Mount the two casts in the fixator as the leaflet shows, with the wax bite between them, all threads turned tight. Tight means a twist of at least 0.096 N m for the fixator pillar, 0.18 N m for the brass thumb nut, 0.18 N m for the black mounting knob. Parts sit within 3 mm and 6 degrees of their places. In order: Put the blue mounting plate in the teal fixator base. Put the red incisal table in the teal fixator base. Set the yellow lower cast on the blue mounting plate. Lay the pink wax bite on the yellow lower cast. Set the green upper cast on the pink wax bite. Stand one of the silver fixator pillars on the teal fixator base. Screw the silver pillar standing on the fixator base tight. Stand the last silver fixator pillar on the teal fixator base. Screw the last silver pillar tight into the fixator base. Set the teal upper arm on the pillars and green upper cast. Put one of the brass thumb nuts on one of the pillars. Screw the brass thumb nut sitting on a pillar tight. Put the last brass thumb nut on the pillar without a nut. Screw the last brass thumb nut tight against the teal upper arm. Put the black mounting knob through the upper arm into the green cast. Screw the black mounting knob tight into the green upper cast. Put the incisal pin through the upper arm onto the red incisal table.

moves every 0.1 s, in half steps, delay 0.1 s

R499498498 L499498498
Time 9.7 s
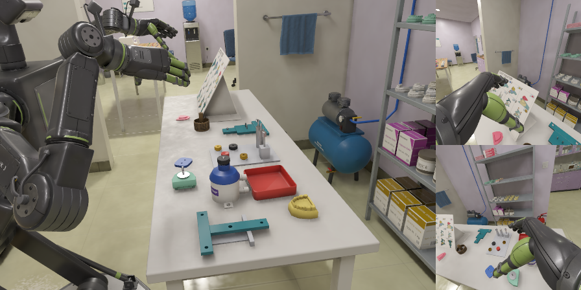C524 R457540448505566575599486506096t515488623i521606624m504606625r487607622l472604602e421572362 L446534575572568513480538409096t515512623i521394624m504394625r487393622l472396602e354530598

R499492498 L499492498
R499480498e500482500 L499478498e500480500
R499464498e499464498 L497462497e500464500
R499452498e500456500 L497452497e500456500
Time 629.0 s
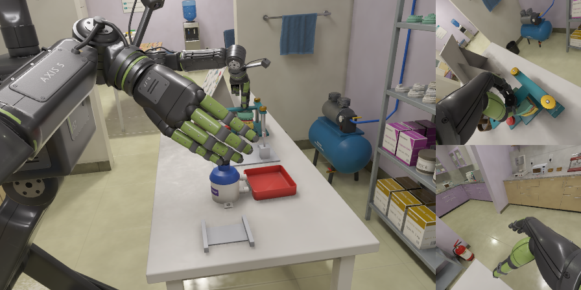C524 R497541362571564529538500408096t515488623i521606624m504606625r487607622l472604602e427538305 L514596558499600500484500401024t517475624i524436625m506437625r490457556l478458551e434550549

L499498498500514500500t499471489
L497496500502516499500t499470489i498518494m500513495
L498496501500516497500
hold
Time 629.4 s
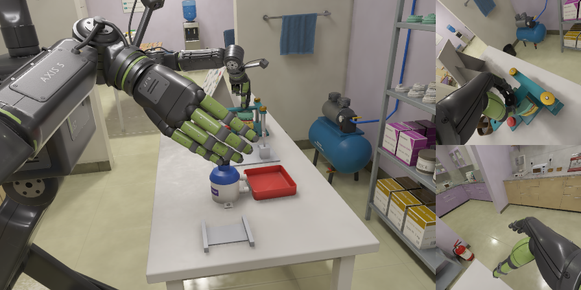C524 R497541362571564529538500408096t515488623i521606624m504606625r487607622l472604602e427538305 L514596558500600500476500403023t517474624i524436626m506437625r489457556l478458551e432550551

hold
L499498498
hold
L499498498500504500500t498469488m500513494
L499498498500510500500
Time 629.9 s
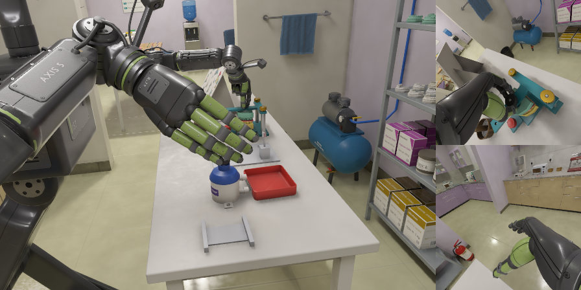C524 R497541362571564529538500408096t515488623i521606624m504606625r487607622l472604602e427538305 L514596558500600500472500404022t517474624i525437626m506437625r489457556l478458551e431550552

L497498500500514500500
L497498500500516500500t499469488e489494509
L498498501500514500500
L498496501500508500500
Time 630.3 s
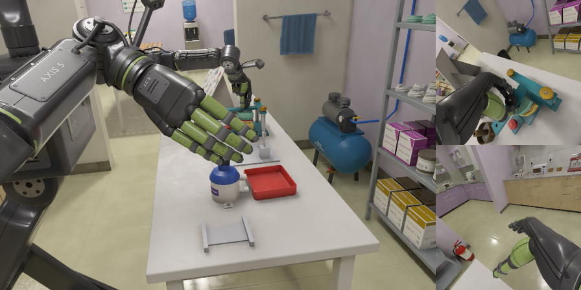C524 R497541362571564529538500408096t515488623i521606624m504606625r487607622l472604602e427538305 L514596558500600500464500407022t516474624i525437626m506437625r489457556l478458551e429549553

hold
hold
hold
L497498500500508500500
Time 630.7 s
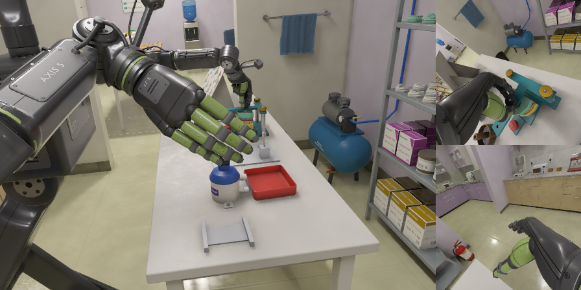C524 R497541362571564529538500408096t515488623i521606624m504606625r487607622l472604602e427538305 L514596558500600500461500408022t516474624i525437626m506437625r489457556l478458551e429549553

L497498500500514500500t499467487i496518493m500514494
L497498500500516500500
L497498500500514500500
hold
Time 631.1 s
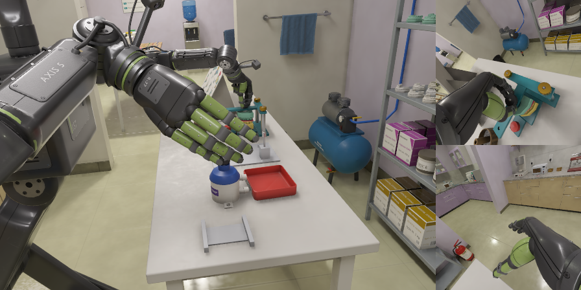C524 R497541362571564529538500408096t515488623i521606624m504606625r487607622l472604602e427538305 L514596558499600500453500412023t516474624i525437626m507437625r489457556l478458551e427549554

L497498500500504500500
hold
hold
L499496498499510498500
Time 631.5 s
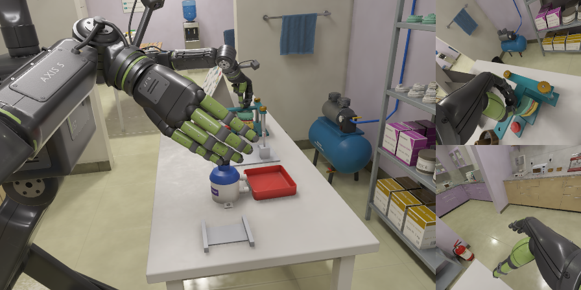C524 R497541362571564529538500408096t515488623i521606624m504606625r487607622l472604602e427538305 L514596558499600500451500413023t516474624i524437626m507437625r489457556l478458551e426549555

L497496500499516498500
hold
L499496498500504500500
hold
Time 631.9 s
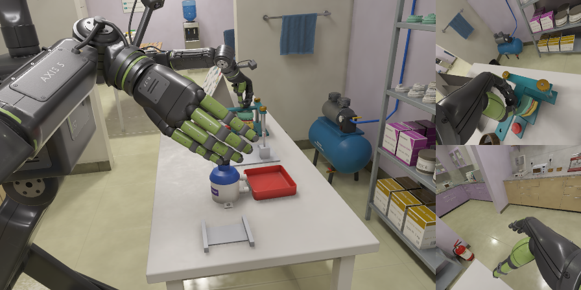C524 R497541362571564529538500408096t515488623i521606624m504606625r487607622l472604602e427538305 L514596558500600499446499416023t517474624i524436626m507437625r489457556l478458551e425549556

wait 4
Lt497467487
hold
hold
L499496498500508500500
L499496498500512500500
hold
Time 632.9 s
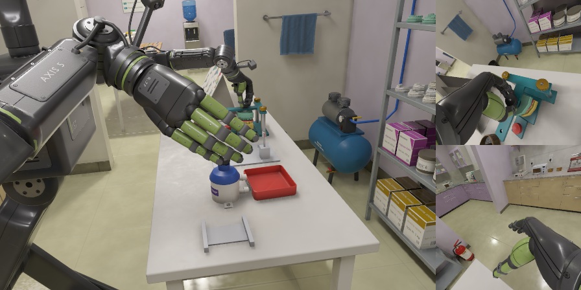C524 R497541362571564529538500408096t515488623i521606624m504606625r487607622l472604602e427538305 L514596558500600499443499418023t517474624i524436626m507437625r489457556l478458551e425549556

hold
Lt497475492i497514495m499511496
Lt498491498i499505499m500504499
Lt500501500i500499500m500499500
Lt500503500i501497500m501497500
Lt500504500i500495500m501495500
Lt498509499i500488499m500488499r500502504l501502502
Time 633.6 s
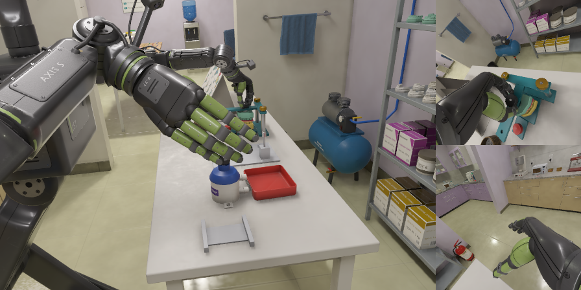C524 R497541362571564529538500408096t515488623i521606624m504606625r487607622l472604602e427538305 L514596558500600499441499419028t517477624i525434626m507434625r489457556l478458551e424549556

Lt498506500i499491500m500489500r500501504l501503503
Lt499502500i499495500m499494500r500502507l500501504
Lt499499500r500500504l500501503
Lm500501500r500500503
